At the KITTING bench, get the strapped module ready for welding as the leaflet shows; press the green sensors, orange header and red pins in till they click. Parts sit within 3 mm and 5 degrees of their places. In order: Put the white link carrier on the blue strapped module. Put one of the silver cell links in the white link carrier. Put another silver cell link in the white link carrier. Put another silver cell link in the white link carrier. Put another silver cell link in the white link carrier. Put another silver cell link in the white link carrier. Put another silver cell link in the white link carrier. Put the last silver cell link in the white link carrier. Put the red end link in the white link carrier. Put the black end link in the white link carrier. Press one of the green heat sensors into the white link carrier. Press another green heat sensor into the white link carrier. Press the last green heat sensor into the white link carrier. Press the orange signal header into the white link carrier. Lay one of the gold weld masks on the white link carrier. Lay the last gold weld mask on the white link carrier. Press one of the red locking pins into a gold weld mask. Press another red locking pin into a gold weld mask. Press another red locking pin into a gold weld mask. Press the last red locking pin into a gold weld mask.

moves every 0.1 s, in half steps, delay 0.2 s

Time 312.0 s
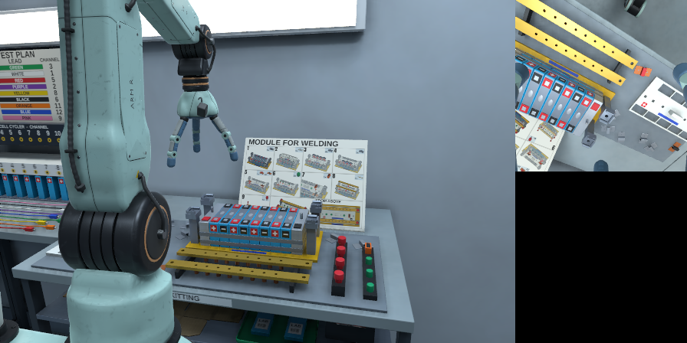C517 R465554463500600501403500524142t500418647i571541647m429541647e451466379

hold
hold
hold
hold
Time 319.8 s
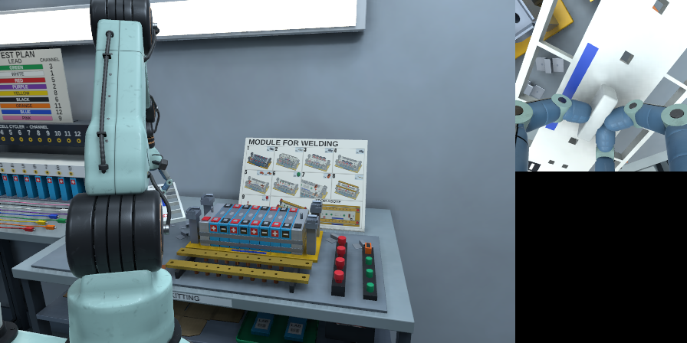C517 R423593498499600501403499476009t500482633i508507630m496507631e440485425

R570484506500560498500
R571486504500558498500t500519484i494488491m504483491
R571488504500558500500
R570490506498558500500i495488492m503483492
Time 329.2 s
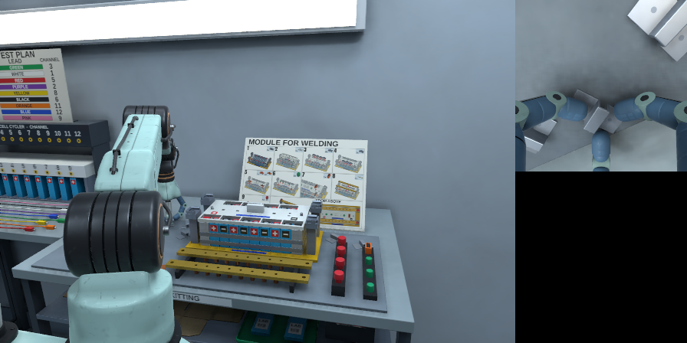C517 R422631539500600500473500596028t500478633i519511633m481511633e436537459

Rt500505500m504498500
Rt500504500i495497500m505498500
Rt500499500i495497500m505498500
Rt500500499i498499499m501499499
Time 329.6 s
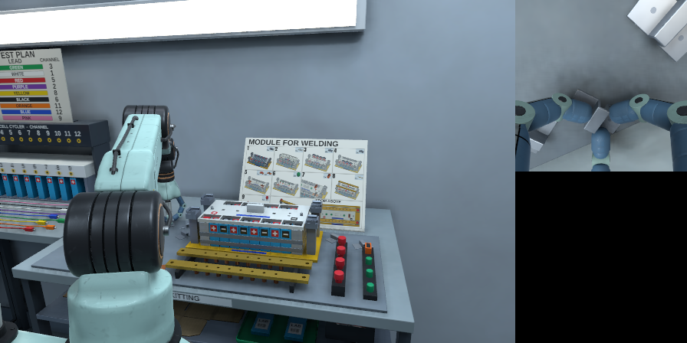C517 R422631539500600500473500596019t500482633i515508633m485509633e436537459

Rt500503497i497497496m503497497
Rt500507495i495496494m505496494
Rt500507496i494495495m506495495
Rt500507496i494495496
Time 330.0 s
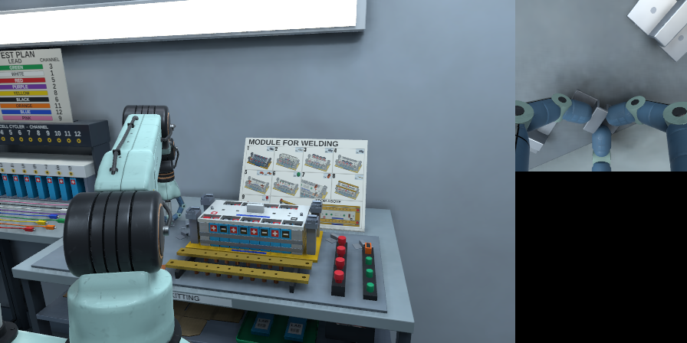C517 R422631539500600500473500596014t500482632i511507632m488508632e436537459

Rt500507497i496494497m503495498
Ri495495496m505496497
hold
R502494500
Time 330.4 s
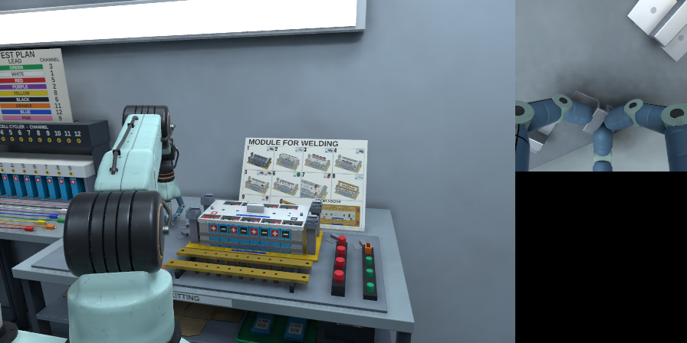C517 R422631539500600500473500596010t500483632i508507631m491507630e436537459

R502480500
R504458499
R511428496500496500500m502495497
R524404491500488500500
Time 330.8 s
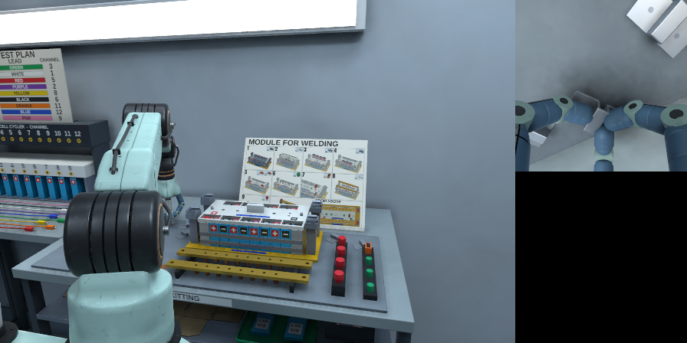C517 R423628539500600500473500596009t500484632i508508630m492508630e436536459

R542394484500476500500
R564400478500464502500
R584414470498454502500
R597434465498446502500
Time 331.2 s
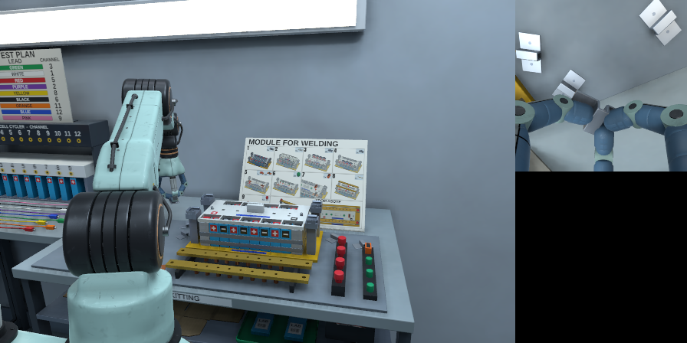C517 R430608537499600501460499592009t500484632i507508630m492508630e439522455

R608454461500438502500
R614476460502434502500
R616496461502432502500
R612516462500436502500
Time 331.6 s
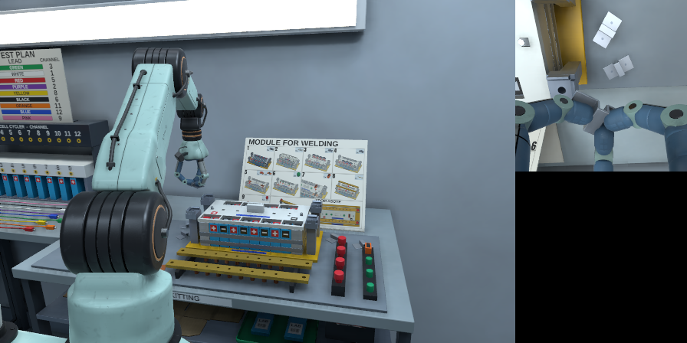C517 R451595529498600501426498567009t500484632i507508630m492508630e450507447

R599536465500444502500
R575548473500458500500
R538544485500480500500
R513532495500494500500
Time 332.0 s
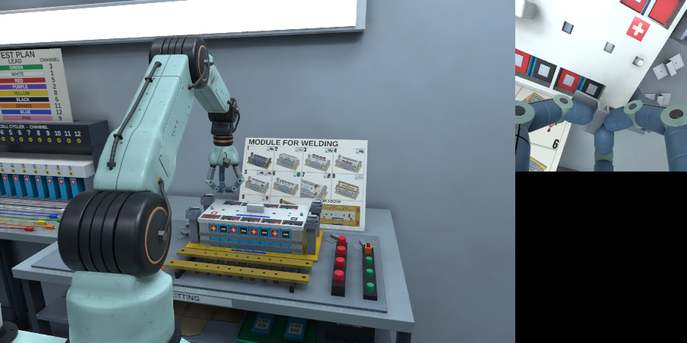C517 R474600521496600500404496529009t500484632i507508630m492508630e461502442

R502516500
hold
hold
hold
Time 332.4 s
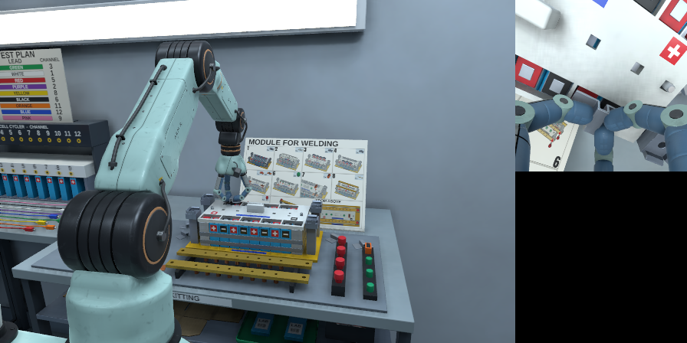C517 R477606520496600500403496524009t500484632i507508630m492508630e464504443

R500502500502500498500
R500506500506500499500
R498510500
R500510498
R500510500
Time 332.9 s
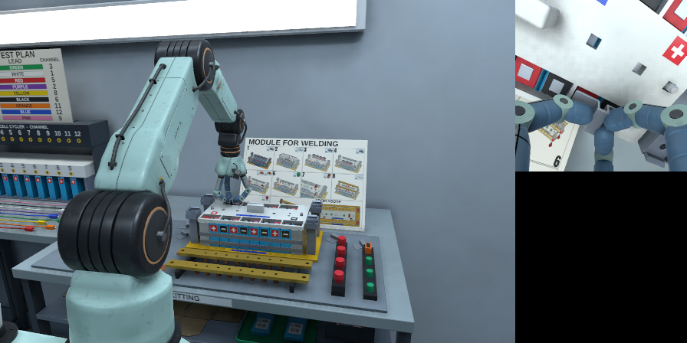C517 R477607520496600503403496524009t500484632i507508630m492508630e464504443

R500510500
hold
R500502500
hold
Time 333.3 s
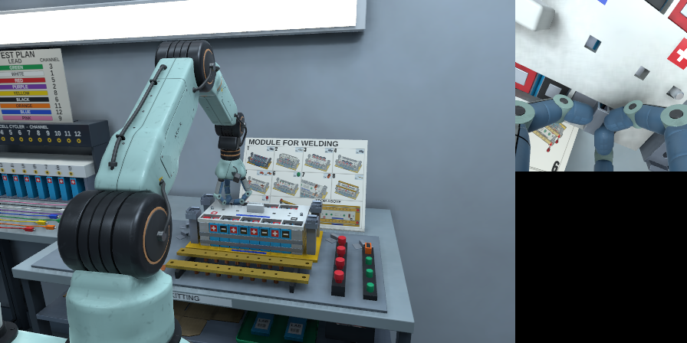C517 R477609520496600503403496524009t500484632i507508630m492508630e464504443

hold
Rt500504498i498497498m502497498
Rt500501500i500499500m500499500
Rt500498500i502501500m498501500
Rt500496500i504502500m496502500
Rt500495500i504502500m496502500
hold
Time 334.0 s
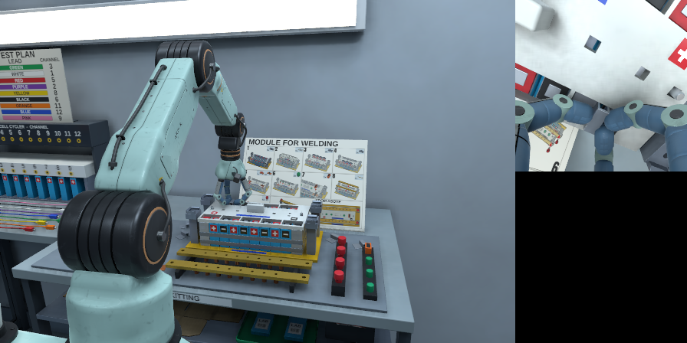C517 R477609520496600503403496524011t500483632i508508631m492508630e464504443

Rt500499500i505502501m496501501
Rt500501500m496501501
R500494500
R500480500i503500501
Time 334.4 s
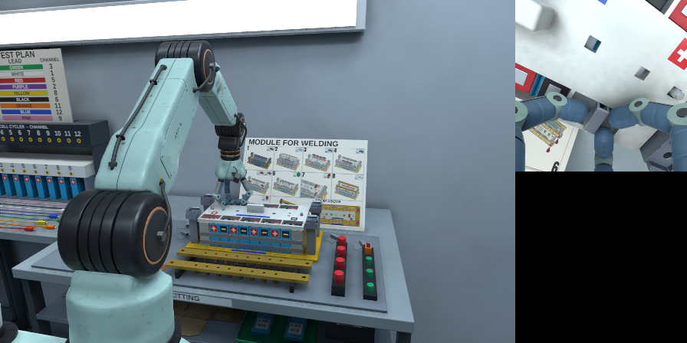C517 R477609520496600503403496524020t500478632i512510631m488510630e464504443

R491462502500504500500t500499500i503500501m497501501
R468442506500512502500i503500501m497500501
R441438510498524502500m497500501
R411460516495538503500i502500501
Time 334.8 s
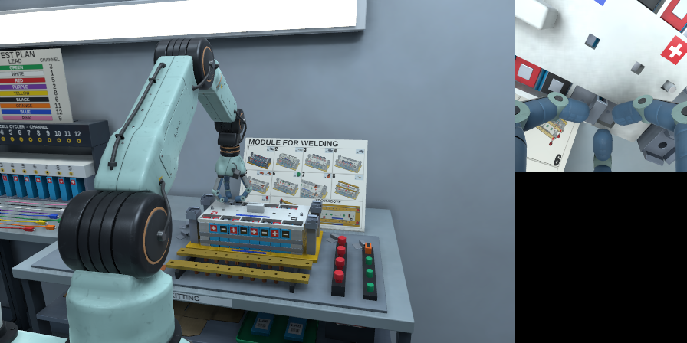C517 R477605520496600503403496525023t500479632i516511632m484511631e463503442

R389488522495550505500
R381508522495554505500
R381520522495554505500
R385530521495554505500
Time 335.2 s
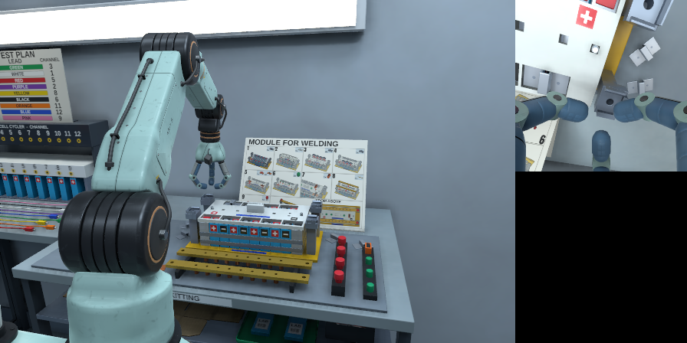C517 R459596524494600502413494550027t500478632i518511633m482511632e456501442

R387538522493552505500
R387544522493552503500
R391550522495550503500
R394556521495548503500
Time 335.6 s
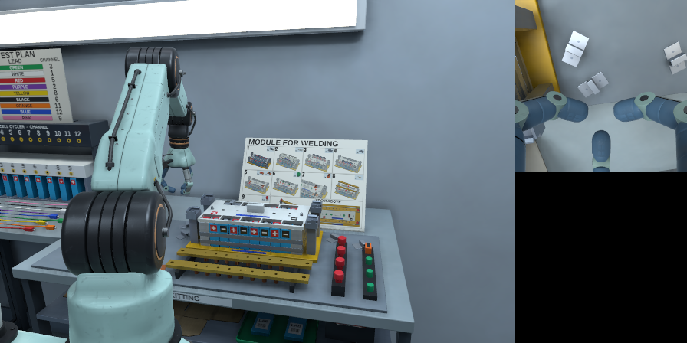C517 R433602528492600500440495580027t500478632i519511633m482511632e445508447

R402560519495546503500
R413564517495540503500
R432562514497530504500
R460550508500516502500
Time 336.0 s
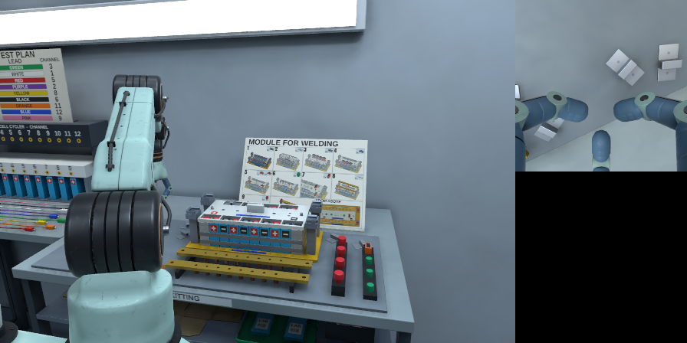C517 R410614533490599498473499596027t500478632i519511633m482511632e433522454

R483532505
hold
R500504500
hold
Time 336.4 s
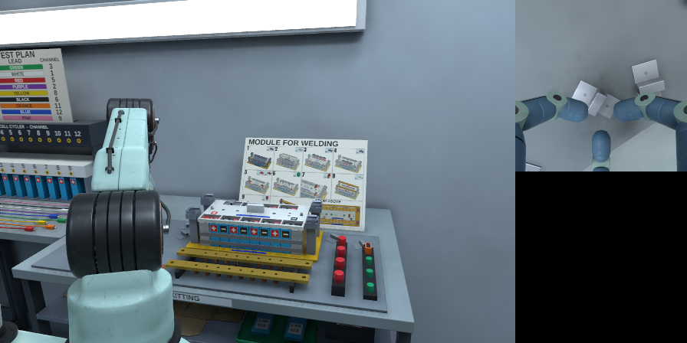C517 R400624535489599498487500599027t500478632i519511633m482511632e428533457

hold
R502512500
R502524500
R500530500
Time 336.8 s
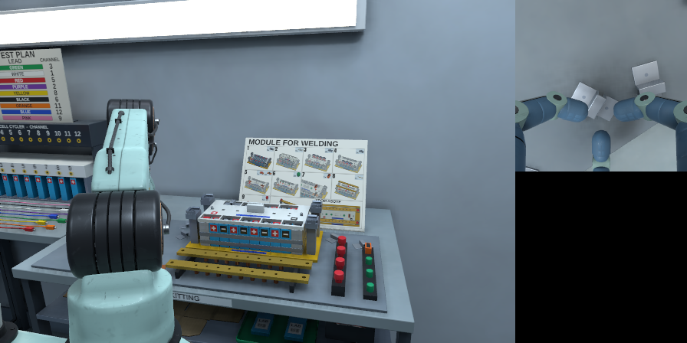C517 R400625535488599499486500599027t500478632i519511633m482511632e428533457

R500526500
R500516500
hold
R500500500
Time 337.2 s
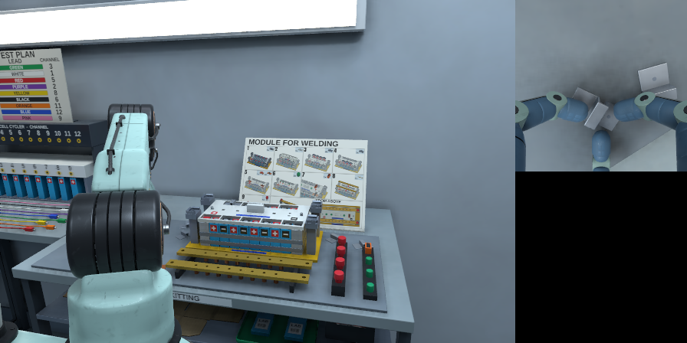C517 R400631535488599499486500599027t500478632i519511633m482511632e428536457

Rt500505501i495497500m504498501
hold
Rt500505500m504497500
Rt500504500i495497500m505497500
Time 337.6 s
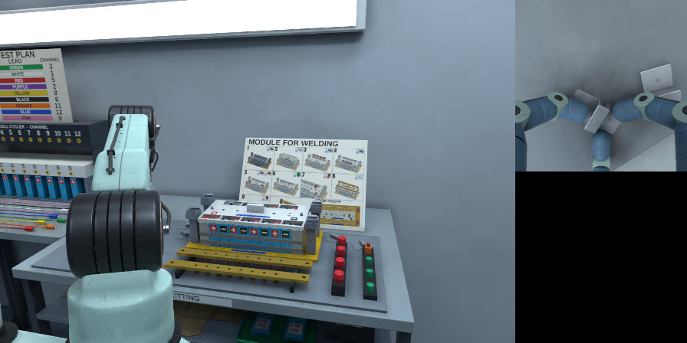C517 R400631535488599499486500599023t500481633i517510633m483510633e428537458

Rt500499499i499500499m501499499
Rt500502498i496498497m503498497
Rt500505496i494496495m506496495
Rt500507495i493495494m508495494
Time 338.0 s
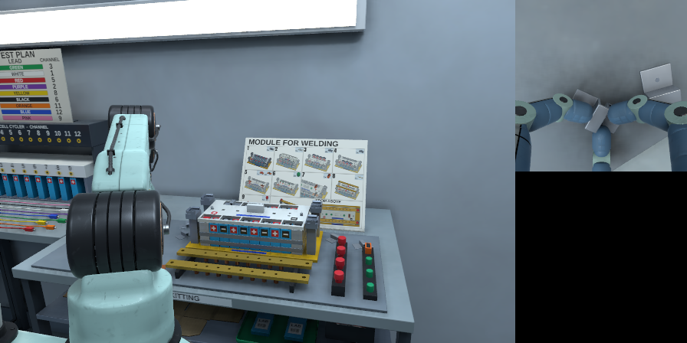C517 R400631535488599499486500599017t500482633i513508633m486509633e428536458

Rt500506496i495495496m506495496
Rt500507497i496494497
Rt500507497m502495498
Ri498494498
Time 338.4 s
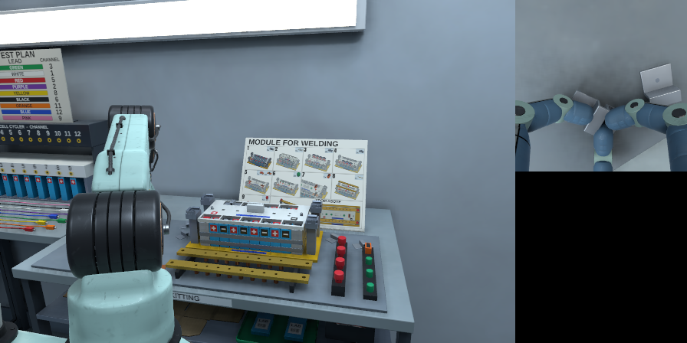C517 R400631535488599499486500599011t500483632i509508630m491508630e428537458

Rm502494498
R500498500
R502486500
R506468499t500507496i499493497m501494498
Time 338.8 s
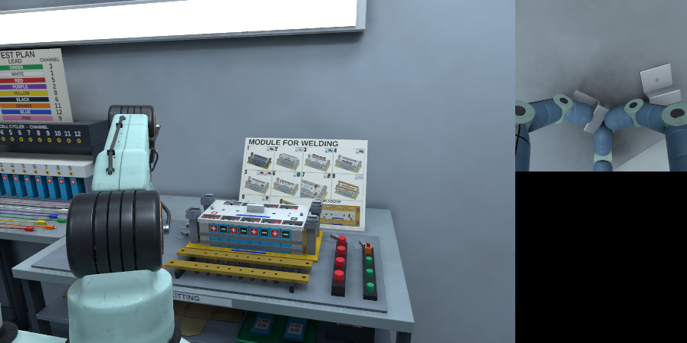C517 R400631535488599499486500599010t500483632i509507631m491507630e428536458

R524440495500494500500
R545418491498484500500
R570414486498474500500
R592422482498466500500
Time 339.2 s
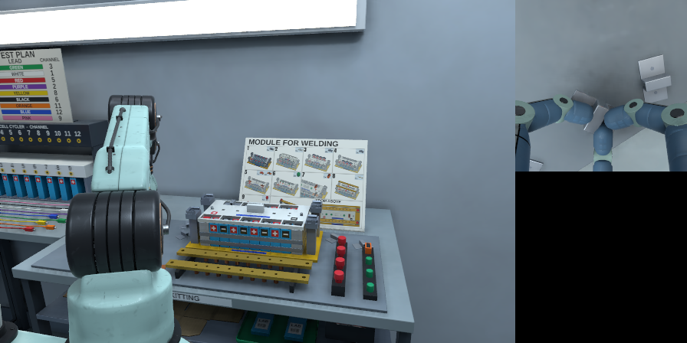C517 R403621534488599499483499599010t500483632i509507631m491507631e429531456

R604432481498460502500
R611440478498458502500
R615450477498456500500t500508495i500492497m500494498
R617458477498454500500
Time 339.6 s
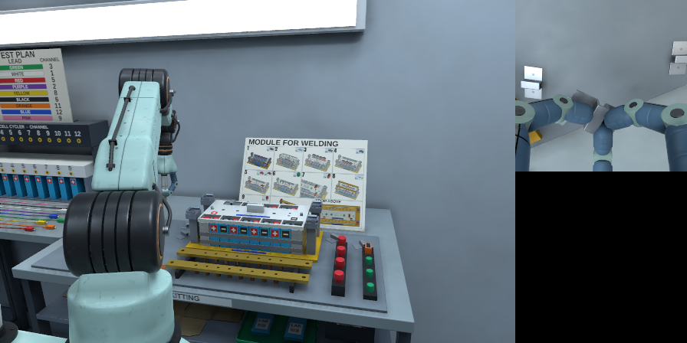C517 R423605530489599495458500591010t500483632i509507631m491507631e439517452

R619466478498454502500
R623472477497454504500i500492498m499493499
R623480477497454504500
R625488477498452502500
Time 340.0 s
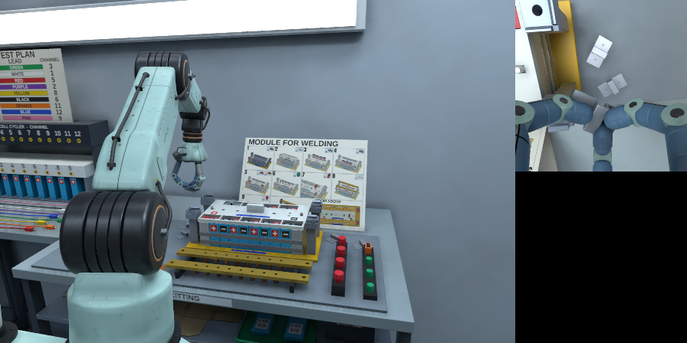C517 R449597525490599491430500572010t500483632i509507631m491507631e451509448

R621500476498452502500
R621512476497454504500
R606530481497460504500
R587546483499470504500
